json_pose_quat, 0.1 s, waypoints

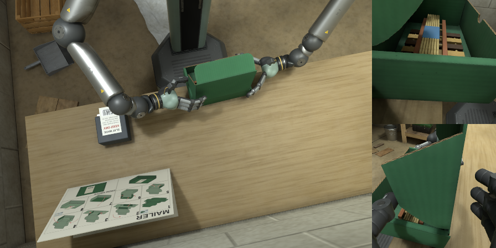R 458 -96 1004, -21 93 -31, 95 27 18, 89, tips 0 -53 145, 23 57 147, 0 53 147, -23 55 147. L 402 128 901, 4 -96 -27, -100 -4 0, 126, tips 0 90 135, 23 -93 135, 0 -88 137, -23 -87 138. Base. Camera 780 -193 2009, -19 4 -98, 19 98 0
{"right": {"position": [0.458, -0.096, 1.004], "rotation": [0.423, -0.444, -0.677, -0.407], "gripper": 0.089, "thumb": [0.000, -0.053, 0.145], "index": [0.023, 0.057, 0.147], "middle": [0.000, 0.053, 0.147], "ring": [-0.023, 0.055, 0.147]}, "left": {"position": [0.402, 0.128, 0.901], "rotation": [0.418, 0.576, -0.551, 0.435], "gripper": 0.126, "thumb": [0.000, 0.090, 0.135], "index": [0.023, -0.093, 0.135], "middle": [0.000, -0.088, 0.137], "ring": [-0.023, -0.087, 0.138]}, "base": [0.000, 0.000, 0.000]}

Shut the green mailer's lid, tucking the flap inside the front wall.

{"right": {"position": [0.464, -0.138, 1.018], "rotation": [0.443, -0.457, -0.665, -0.392], "gripper": 0.091, "thumb": [0.000, -0.055, 0.145], "index": [0.023, 0.055, 0.147], "middle": [0.000, 0.054, 0.147]}, "left": {"position": [0.402, 0.127, 0.901], "rotation": [0.418, 0.578, -0.550, 0.435], "thumb": [0.000, 0.072, 0.144], "index": [0.023, -0.091, 0.136], "middle": [0.000, -0.075, 0.144], "ring": [-0.023, -0.075, 0.144]}, "base": [0.000, 0.001, 0.000]}
